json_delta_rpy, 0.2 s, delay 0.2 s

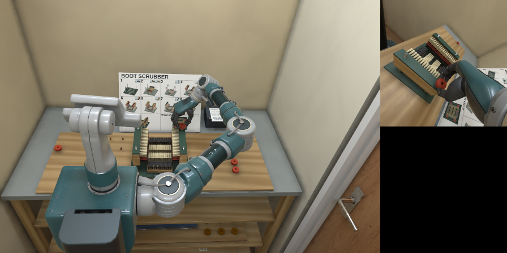R 573 -241 167, 0 0 -100, -18 98 0, 22, tips 15 29 124, 23 67 125, 6 65 125, -10 43 56, -22 42 51. Base. Camera -424 -153 996, 76 -9 -64, -6 -100 7

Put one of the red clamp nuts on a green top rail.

{"arm": {"position": {"x": 0.2, "y": 0.0, "z": -0.4}, "grip": 0.00, "thumb": {"thumb_x": 0.2, "thumb_y": -1.5, "thumb_z": 0.8}}}
